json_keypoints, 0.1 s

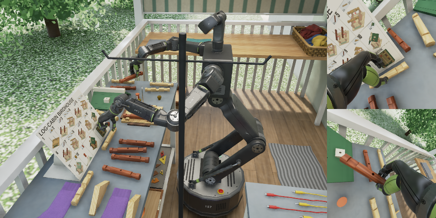R 589 -176 136, 0 1 -100, 80 -60 0, 18, tips 15 30 124, 24 63 125, 5 63 125, -10 43 56, -22 42 51. L 596 397 68, 0 1 -100, -100 1 0, 36, tips 15 -21 124, 23 -73 125, 6 -72 126, -10 -40 66, -22 -39 59. Base. Camera 59 1535 942, 16 -83 -53, -98 -17 -3
{"right": {"points": [588.9, -176.8, 256.3, 573.6, -164.7, 136.4, 603.9, -187.6, 136.2], "thumb": [15.3, 30.2, 123.7], "index": [23.9, 63.3, 125.0], "middle": [5.4, 63.2, 124.7], "ring": [-10.1, 43.4, 55.7], "little": [-21.7, 41.7, 51.0]}, "left": {"points": [595.9, 396.8, 188.4, 567.5, 397.8, 68.5, 623.8, 397.2, 68.4], "thumb": [15.4, -21.1, 124.5], "index": [23.3, -72.6, 125.2], "middle": [6.2, -72.1, 125.7], "ring": [-9.8, -40.2, 65.7], "little": [-21.7, -39.4, 59.0]}, "base": [0.0, 0.0, 0.000]}

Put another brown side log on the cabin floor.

{"right": {"points": [583.5, -160.2, 261.0, 572.6, -153.5, 141.1, 593.4, -163.9, 140.9], "thumb": [18.3, 58.8, 112.1], "index": [21.9, 49.3, 120.1], "middle": [5.3, 49.7, 118.7], "ring": [-10.0, 43.0, 55.7], "little": [-21.3, 41.4, 51.3]}, "left": {"points": [595.8, 396.7, 188.4, 567.5, 397.7, 68.5, 623.7, 397.1, 68.4], "thumb": [15.5, -20.4, 123.9], "middle": [6.2, -72.0, 125.7], "ring": [-9.7, -40.1, 65.4], "little": [-21.5, -39.4, 59.1]}, "base": [0.0, 0.1, 0.000]}
